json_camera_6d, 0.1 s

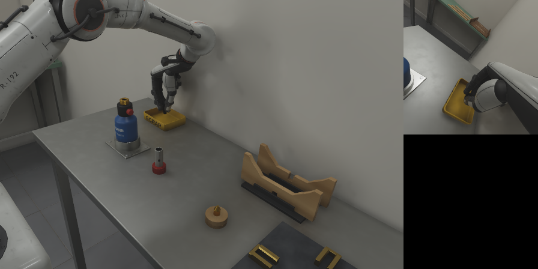R -129 -102 1092, -5 87 49, -69 -39 61, 4, tips 21 54 177, 34 77 178, 8 80 177, -14 61 80, -31 59 72. Base. Camera 525, 5 -87 -50
{"arm": {"position": [-0.129, -0.102, 1.092], "rotation": [-0.722, 0.308, -0.619, -0.690, -0.387, 0.612], "gripper": 0.004, "thumb": [0.021, 0.054, 0.177], "index": [0.034, 0.077, 0.178], "middle": [0.008, 0.080, 0.177], "ring": [-0.014, 0.061, 0.080], "little": [-0.031, 0.059, 0.072]}, "base": [0.000, 0.000, 0.000]}

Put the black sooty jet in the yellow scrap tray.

{"arm": {"position": [-0.130, -0.087, 1.100], "rotation": [-0.722, 0.307, -0.620, -0.690, -0.388, 0.612], "gripper": 0.000, "thumb": [0.022, 0.064, 0.174], "index": [0.033, 0.072, 0.176], "middle": [0.008, 0.075, 0.175], "ring": [-0.014, 0.061, 0.079], "little": [-0.030, 0.059, 0.073]}, "base": [0.000, 0.000, 0.000]}
